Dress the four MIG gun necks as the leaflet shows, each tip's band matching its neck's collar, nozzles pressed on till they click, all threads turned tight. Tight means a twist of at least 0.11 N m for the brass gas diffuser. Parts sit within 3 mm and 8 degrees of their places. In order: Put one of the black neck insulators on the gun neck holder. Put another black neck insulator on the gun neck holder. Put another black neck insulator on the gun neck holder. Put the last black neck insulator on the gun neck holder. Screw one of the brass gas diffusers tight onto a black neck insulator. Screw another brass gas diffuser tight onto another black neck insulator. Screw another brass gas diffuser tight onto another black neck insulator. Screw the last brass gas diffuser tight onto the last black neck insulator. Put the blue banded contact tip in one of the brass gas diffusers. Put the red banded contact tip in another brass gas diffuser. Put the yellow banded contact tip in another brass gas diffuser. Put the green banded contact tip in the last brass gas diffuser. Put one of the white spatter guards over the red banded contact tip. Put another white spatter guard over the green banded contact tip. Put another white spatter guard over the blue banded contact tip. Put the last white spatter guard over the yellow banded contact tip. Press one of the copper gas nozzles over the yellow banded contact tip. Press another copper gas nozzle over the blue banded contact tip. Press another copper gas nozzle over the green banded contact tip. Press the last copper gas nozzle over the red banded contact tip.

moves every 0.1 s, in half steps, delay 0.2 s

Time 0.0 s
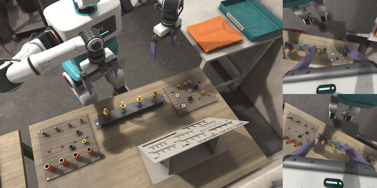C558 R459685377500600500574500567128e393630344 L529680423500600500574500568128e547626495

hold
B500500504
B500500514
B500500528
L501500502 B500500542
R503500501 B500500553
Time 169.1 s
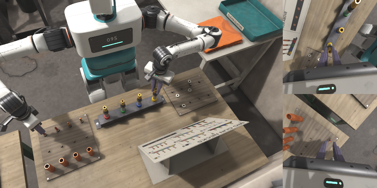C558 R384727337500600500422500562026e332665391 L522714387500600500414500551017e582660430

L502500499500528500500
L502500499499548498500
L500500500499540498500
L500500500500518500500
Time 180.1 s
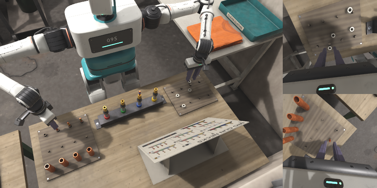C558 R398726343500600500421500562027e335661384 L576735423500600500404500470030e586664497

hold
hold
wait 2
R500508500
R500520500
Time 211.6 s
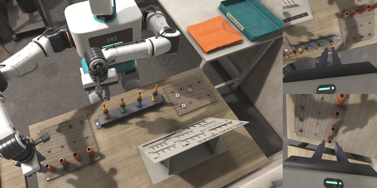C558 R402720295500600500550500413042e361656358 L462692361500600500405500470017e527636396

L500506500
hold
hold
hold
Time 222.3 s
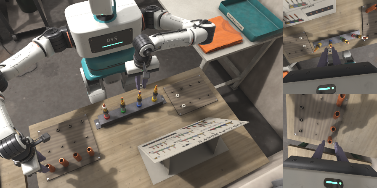C558 R402720295500600500550500413042e361656358 L500691377501600501405501470017e565640414

L434510471
L454518482
R502498499 L478520490
L491518495
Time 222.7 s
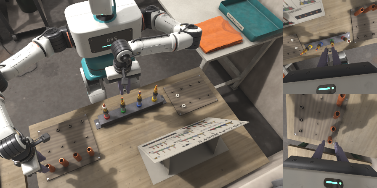C558 R402720295500600500550500413042e361656358 L483691370501600500404501470017e550637404

L499512498
L500506500
hold
hold
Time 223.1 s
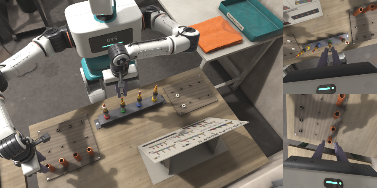C558 R402720295500600500550500413042e361656357 L481694369500600500405500470017e547639402

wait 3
L502508499
L502518499
L500522500
L500520500
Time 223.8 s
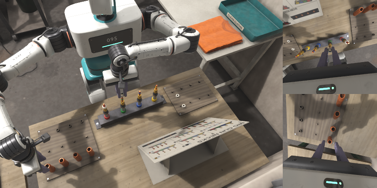C558 R402720295500600500550500413042e361656357 L481696369500600500404500470017e548640402

L500520500
L500522500
L500524500
L500526500
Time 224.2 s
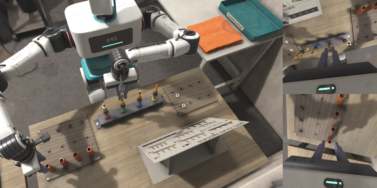C558 R402720295500600500550500413042e361656357 L481701369500600500404500470017e548642401

L500528500e502506499
L500526500
L500518500
L500514500
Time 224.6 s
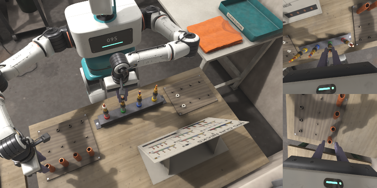C558 R402720295500600500550500413042e361656357 L481706369500600500404500470017e549644401

hold
hold
L500504500500500500512
hold
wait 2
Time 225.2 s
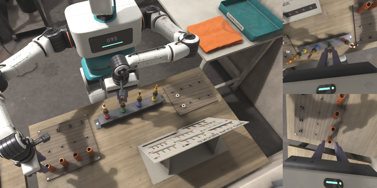C558 R402720295500600500550500413042e361656357 L481708369500600500404500470017e549645400

hold
hold
L500490500
L500474500
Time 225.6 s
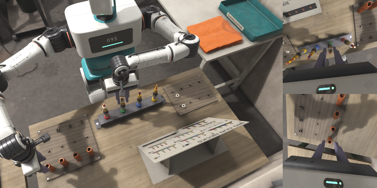C558 R402720295500600500550500413042e361656357 L481709369500600500404500470029e549646400

L502452499
L503432501
L519426509500500500503
L549434521e535468532
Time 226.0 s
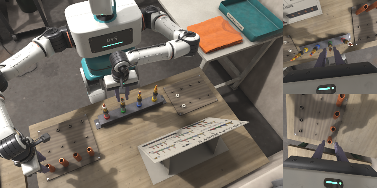C558 R402720295500600500550500413042e361656357 L481701369500600500405500470029e549643401

R500500500 L578458530e560482545
L594488536e578504554
L600510540502500499500e580518560
L601518542
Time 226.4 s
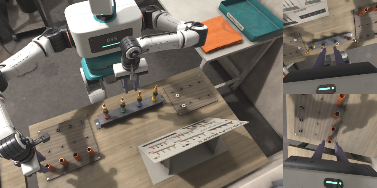C558 R402720295500600500550500413042e361656357 L493689373500600499405499470032e556638407

L600520540
L600520540
L600518540e560526582
L600518540e554526588
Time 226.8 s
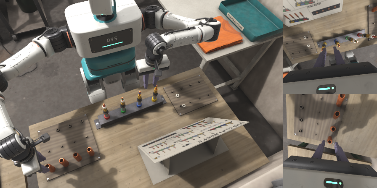C558 R402720295500600500550500413042e361656357 L516693382500600500405499470032e574643422

L600520540e545528589
L600520540e537528589
L595530538e529530588
L587544535
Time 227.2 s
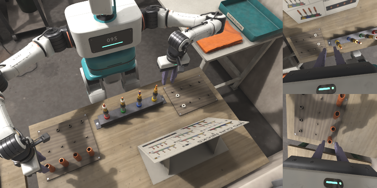C558 R402720295500600500550500413042e361656357 L538698391499600500405499470032e586650441

L567566526
L542588516
L520598506
L505596502
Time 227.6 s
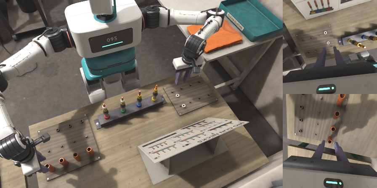C558 R402720295500600500550500413042e361656357 L554709397499600500405499470032e591657459

L500584500
L500566500
L500546500
L500528500
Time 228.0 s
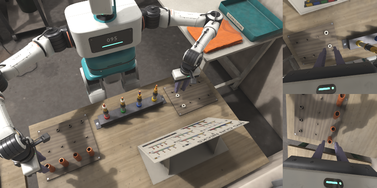C558 R402720295500600500550500413042e361656357 L556729398500600501405500470032e592664463

L500516500
L499508498
hold
hold
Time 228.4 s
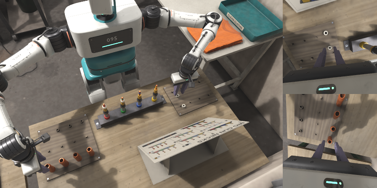C558 R402720295500600500550500413042e361656357 L556735398500600500405500470032e592666464

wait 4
L501512502e500496500
L501524502
L500530500
L501532502
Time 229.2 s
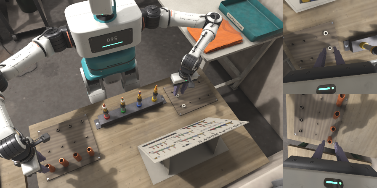C558 R402720295500600500550500413042e361656357 L556736398500600500405500470032e592666464

L500524500
L500514500
L500506500
hold
